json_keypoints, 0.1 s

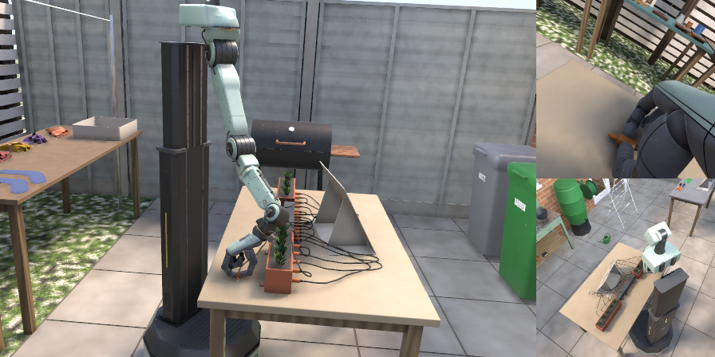R 437 -350 0, 7 -13 -99, -88 -47 0, 1, tips 22 42 128, 26 68 131, 8 54 76, -13 52 67. Base. Camera 1224 -1509 803, -49 82 -30, 85 52 5
{"arm": {"points": [428.6, -334.1, 118.1, 446.4, -345.5, -0.5, 428.2, -355.1, -0.5], "thumb": [22.0, 41.8, 127.9], "index": [25.6, 68.5, 130.6], "middle": [7.9, 54.4, 75.5], "ring": [-13.4, 52.2, 67.2]}, "base": [0.0, 0.0, 0.000]}

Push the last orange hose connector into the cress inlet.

{"arm": {"points": [428.4, -334.0, 117.7, 445.9, -345.4, -0.9, 428.2, -354.8, -0.9], "thumb": [22.9, 43.8, 126.8], "index": [25.6, 66.5, 129.6], "middle": [7.9, 54.0, 75.7], "ring": [-13.4, 52.3, 67.2]}, "base": [-0.1, 0.0, 0.000]}
